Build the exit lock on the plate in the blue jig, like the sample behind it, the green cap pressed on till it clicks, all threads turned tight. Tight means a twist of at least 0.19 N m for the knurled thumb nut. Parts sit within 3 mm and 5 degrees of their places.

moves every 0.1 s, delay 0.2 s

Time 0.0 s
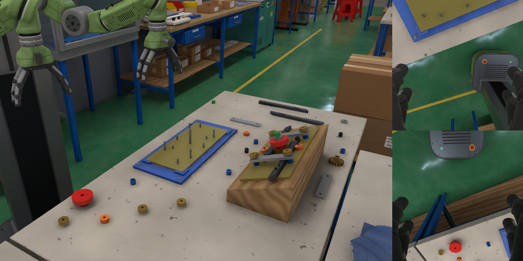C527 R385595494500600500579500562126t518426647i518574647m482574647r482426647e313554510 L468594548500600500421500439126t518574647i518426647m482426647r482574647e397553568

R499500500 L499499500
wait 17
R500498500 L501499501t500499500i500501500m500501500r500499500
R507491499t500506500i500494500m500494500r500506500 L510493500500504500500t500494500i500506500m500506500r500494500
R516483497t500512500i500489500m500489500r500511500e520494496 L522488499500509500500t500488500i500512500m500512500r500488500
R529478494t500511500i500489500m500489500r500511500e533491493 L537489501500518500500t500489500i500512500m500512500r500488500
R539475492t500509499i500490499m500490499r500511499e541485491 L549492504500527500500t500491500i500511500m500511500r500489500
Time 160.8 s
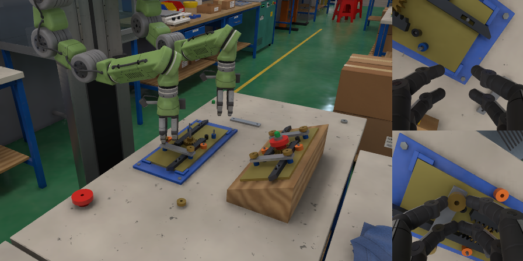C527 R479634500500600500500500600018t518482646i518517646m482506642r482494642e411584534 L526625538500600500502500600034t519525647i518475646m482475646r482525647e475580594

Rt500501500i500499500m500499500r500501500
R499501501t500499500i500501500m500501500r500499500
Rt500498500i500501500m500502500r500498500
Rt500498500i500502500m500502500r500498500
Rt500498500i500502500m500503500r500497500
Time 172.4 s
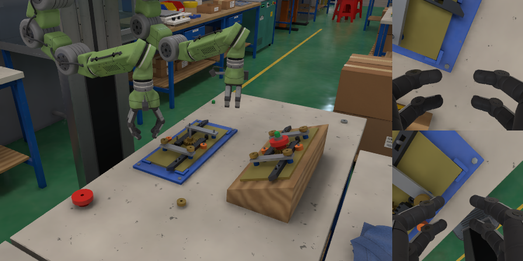C527 R461629502499600499405499470032t518475647i518524647m482524647r482476646e396580541 L534625547500600500516500599036t519526631i518474630m482474630r482526631e478583596

R515517532501468499500
R510514521501479499500 L499499500500500500500
R505508510501490499500
R501502503501497499500
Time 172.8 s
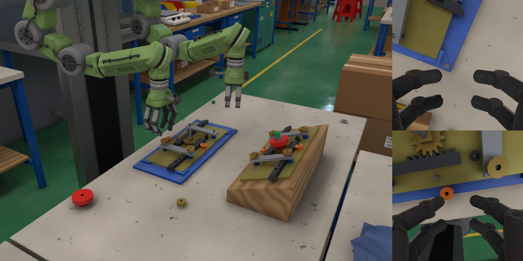C527 R471636520499600499442499418033t518475647i518524647m482524647r482476646e398581544 L534625547500600500515500599036t519526631i518474630m482474630r482526631e478583596

hold
hold
L499500501
R499500500
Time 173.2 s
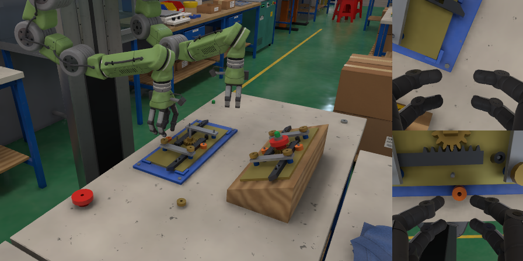C527 R472638523500600500450500413033t518475647i518524647m482524647r482476646e398582544 L534625547500600500515500599036t519526631i518474630m482474630r482526631e478583596

R499505499
R500510497
R500511498
R499511499t500503500i500497500m500497500r500502500
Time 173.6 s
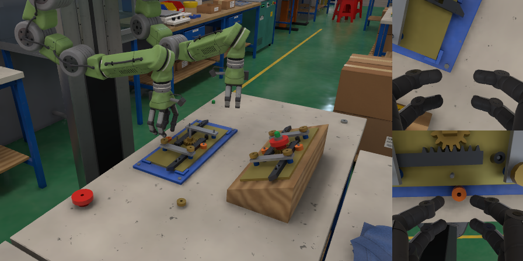C527 R472639522500600500450500413033t518475647i518524647m482524647r482476646e398582544 L534625548500600500515500599036t519526631i518474630m482474630r482526631e478583596

R499508500t500502499i500497499m500497499
R499505500t500506499i500491498m500491498r500508498
Rt500504500i500495500m500496500r500504500
Rt500509501m500496501r500504501
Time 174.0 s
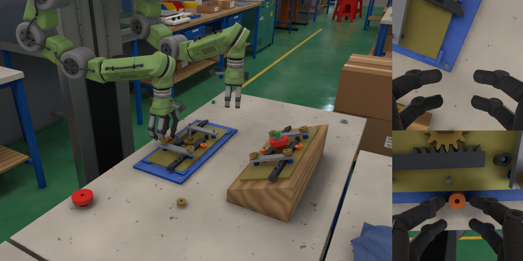C527 R472643522500600500450500413029t518477646i518523647m482523647r482477646e398584544 L534625547500600500515500599036t519526631i518474630m482474630r482526631e478583596

Rt500503501i500497501m500497501r500502501
Rt500499500i500501500m500496500r500504500
Rm500495500r500505500 L499499500
Rt500507498i500493498m500495498r500506498
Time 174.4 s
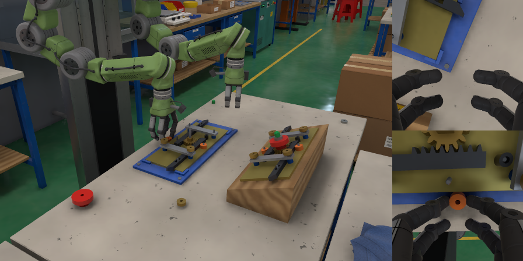C527 R472644522500600500450500413019t518483647i518519647m482518647r482482647e398584544 L534625547500600500515500599036t519526631i518474630m482474630r482526631e478583596

R499500501t500513496i500486495m500489495r500511495
R499498501t500516495i500480493m500485493r500515493
R499491501i500480492
R501482500
